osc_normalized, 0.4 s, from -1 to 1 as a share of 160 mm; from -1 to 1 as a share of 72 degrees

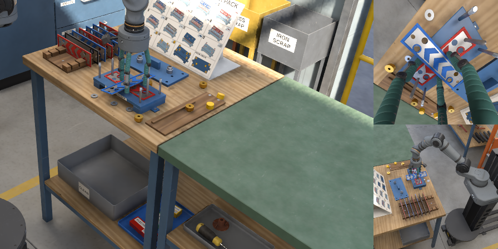R 496 -356 910, -1 0 -100, -1 100 0, 80. Base. Camera -554 -1477 1812, 64 52 -57, 68 -73 10

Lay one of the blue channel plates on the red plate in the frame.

[-0.002, -0.013, -0.004, 0.001, 0.002, 0.000, -0.32, 0.000, 0.000, 0.000]
